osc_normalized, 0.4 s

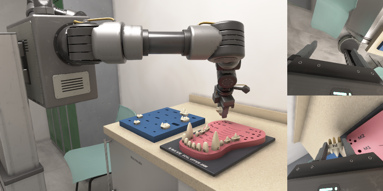R 673 -321 74, 41 31 -86, -49 -72 -50, 47. L 414 457 268, 0 0 -100, 0 -100 0, 110. Base. Camera -233 -853 400, 62 75 -23, 76 -65 -5

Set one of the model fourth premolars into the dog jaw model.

[-0.078, -0.089, 0.016, 0.296, 0.218, -0.200, 0.32, 0.000, 0.000, 0.000, 0.000, 0.000, 0.000, -1.00, 0.000, 0.000, 0.000]
